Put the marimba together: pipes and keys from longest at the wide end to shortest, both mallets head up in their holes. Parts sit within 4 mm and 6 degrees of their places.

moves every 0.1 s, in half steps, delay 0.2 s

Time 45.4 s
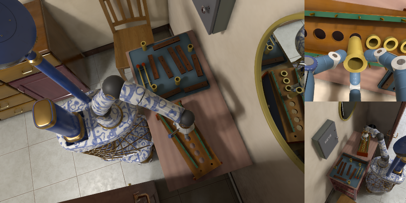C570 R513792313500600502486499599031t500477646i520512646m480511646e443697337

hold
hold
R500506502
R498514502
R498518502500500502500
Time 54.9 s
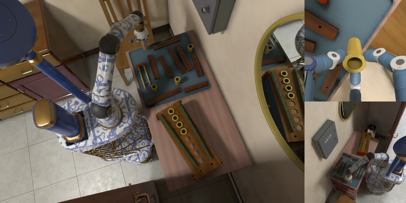C570 R453815465501600502469499595031t500476646i520511646m480512646e427716397

R542476399
R542478399
R542480399
R542480399
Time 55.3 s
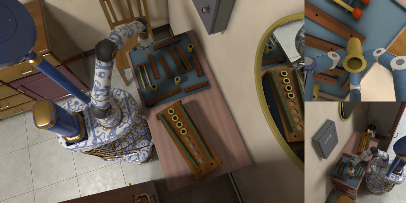C570 R461807445501600503469498595031t500476646i520511646m480512646e428704382

R542480397
R542480399
R542480399e488478453
R544480399
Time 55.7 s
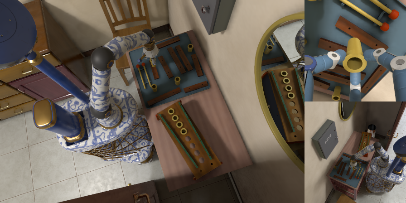C570 R470803423501600502469498595031t500476646i520511646m480512646e428697368

R542480399
R542480399
R542480401
R542480399
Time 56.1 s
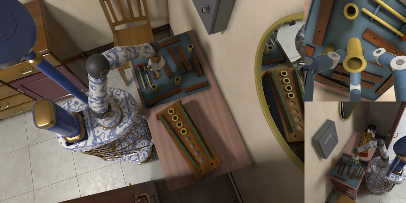C570 R479799401501600502469498595031t500476646i520511646m480512646e425692357

R542480399
R542480399
R542480399
R542480401
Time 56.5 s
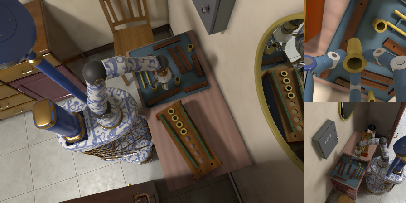C570 R488795379500600502469498595031t500476646i520511646m480512646e424690350

R542480401
R544482399
R544482399
R542480399
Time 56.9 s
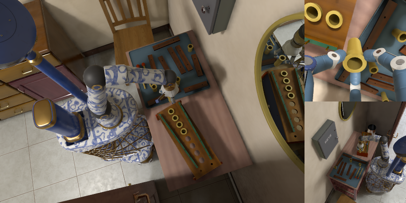C570 R496790357500600502469498595031t500476646i520511646m480512646e425690345

R542480399
R542482399
R542484399e541516487
R542488399e547520486
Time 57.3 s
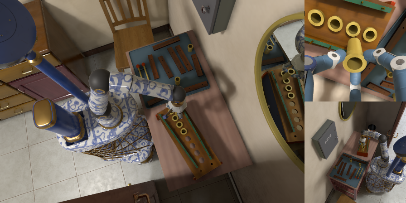C570 R506786332500600501469499595031t500476646i520511646m480512646e434693340

R542498403
R535524412
R527546430
R517548459
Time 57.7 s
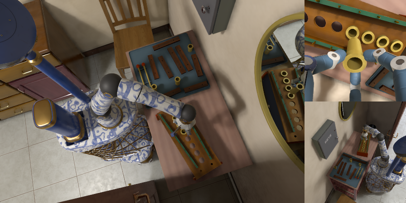C570 R515784311500600501469499595031t500476646i520511646m480512646e445698336

R507538485
R500522498
hold
hold
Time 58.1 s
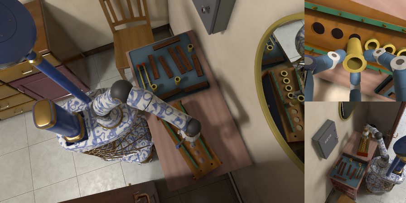C570 R518793303500600501469499595031t500476646i520511646m480512646e450701334

hold
hold
R498506500
R498514500502500502500
R498520500
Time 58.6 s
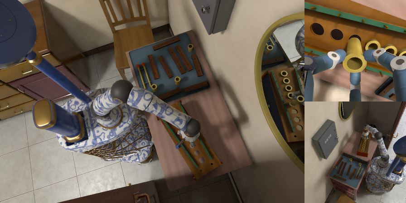C570 R518794303500600501469499595031t500476646i520511646m480512646e450701334

R500522500
R498526502
R498534500
R500544500
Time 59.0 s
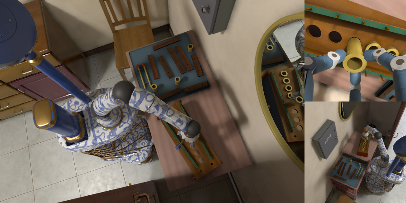C570 R518798303499600502469498595031t500476646i520511646m480512646e452702333

R500550500
R500546500
R498538500
R500526500
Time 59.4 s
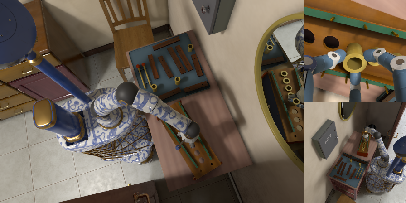C570 R518807303499600502469498595031t500476646i520511646m480512646e455705333

R500514500
hold
hold
hold
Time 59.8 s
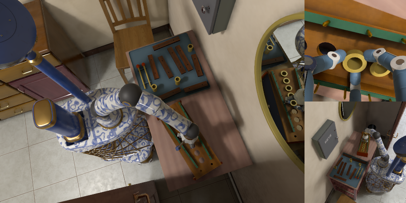C570 R518813303499600502469498595031t500476646i520511646m480512646e457707332

hold
Rt500507497i490494495m509494496
Rt500502499i497498499m503498499
Rt500499500i501500500m499500500
Rt500499500i501501500m499501500
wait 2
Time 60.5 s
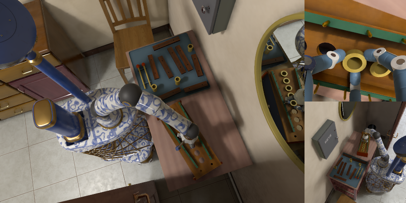C570 R518813303499600502469498595034t500474646i521512646m478512646e457707332

R500494500t500496500i503502500m497502500
R500478502t500494500i506504500m495503500
R500460506t500496500i504503500m497502500
R496440524t500497500i505503500m496502500e472478522
R495428544500502500500
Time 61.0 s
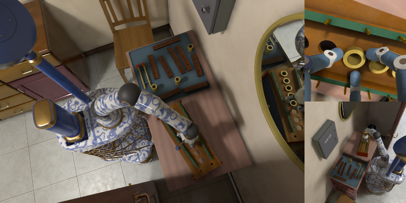C570 R518810303499600502469498595043t500470646i525514646m475515646e456706332

R493440564500508500500i502501500
R493462572500514502500
R493480572500524502500
R493490570500534500500
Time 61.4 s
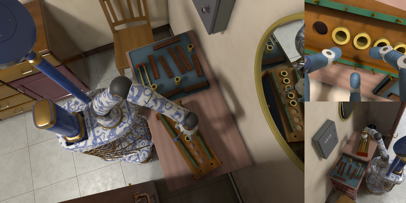C570 R516796316500600501475499597049t500468646i528516646m472516646e448700339

R490496579500536500500
R489502593500536500500
R488506603500536500500
R488508607500534500500
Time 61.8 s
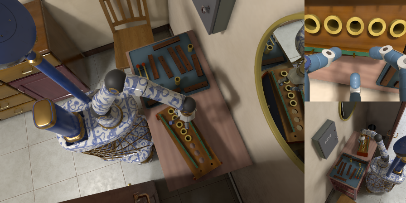C570 R515795333500600501501499600049t500468646i528516646m472516646e443697346

R488508609500534500500
R487508611500534500500
R488508609502534500500
R488510607502534500500
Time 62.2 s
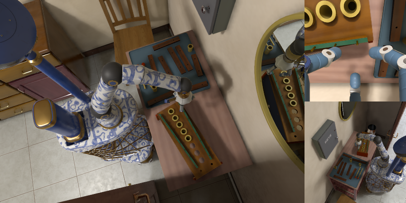C570 R512797354501600500523500597049t500468646i528516646m472516646e440697352

R488512601500536500500e496512550
R489512593500536500500
R490514577500538500500
R493520564502536498500
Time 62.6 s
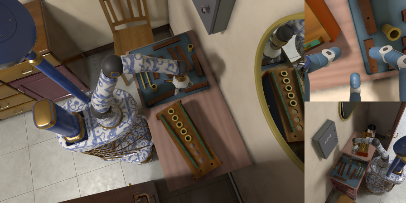C570 R510799377501600500547500588049t500468646i528516646m472516646e439699361

R493534568502526498500
R493548572500514500500
R491564564500506500500
R495574546
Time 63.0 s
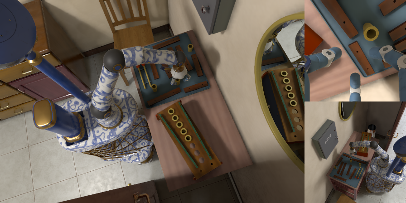C570 R508807394501600500567499575049t500468646i528516646m472516646e441704373

R496564524
R497544510
R498520500
R500506498
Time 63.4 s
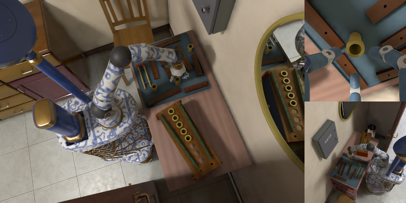C570 R507819401502600500567499574049t500468646i528516646m472516646e444709378

hold
hold
R500512500
R500526500
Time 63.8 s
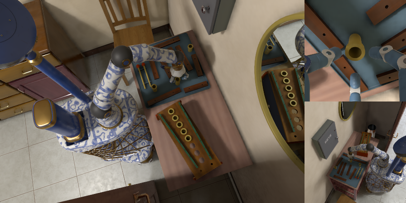C570 R507821401502600500567499574049t500468646i528516646m472516646e445710379

R500530500
R500526500t500502500i498499500m502499500
R500518500t500504500i496498500m503498500
R500512500m503498500
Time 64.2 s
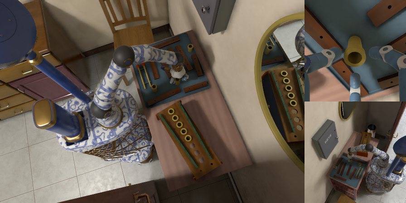C570 R507826401502600500567499574049t500468646i528516646m472516646e447712380

Rt500504500i496498500m503498500
Rt500503500i497498500m503498500
Ri496498499m504498499
R500500500i499499500m501500500
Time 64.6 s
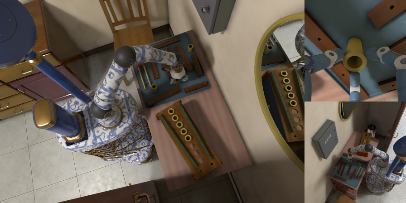C570 R507828401502600500567499574040t500473646i524514646m476514646e448714380

Rt500504500i496498500m503498500
hold
Rt500501500i496498500
Rt500502499i497498498m503499499
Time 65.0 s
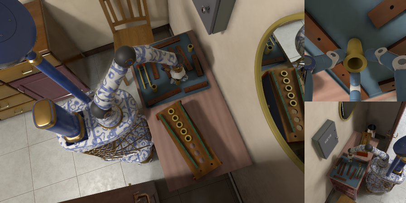C570 R507828401502600500567499574034t500475646i521513646m478513646e448714380

Rt500506498i492495496m508496497
Rt500511496i488492494m513493494
Ri487492494
hold
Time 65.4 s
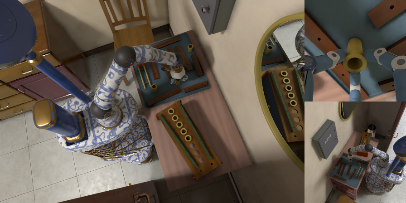C570 R507828401502600500567499574032t500476646i520512646m479512646e448714380

Ri487493494m511493495
hold
hold
R500482498
R500458498e482482495
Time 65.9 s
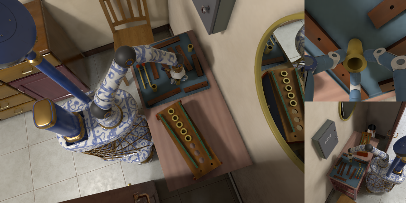C570 R507828401502600500567499574031t500476646i520511646m480512646e448714380

R501428492e473470484
R503408484e470462472
R506400470500500502500e471460462
R507400456e473462458
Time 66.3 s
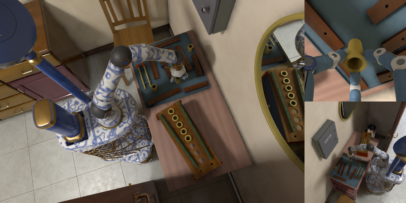C570 R508814399502600500567498574031t500476646i520511646m480512646e443707377

R511408439e475466454
R514418423500502500500e480470452
R517434411500510500500
R515448403500518500500
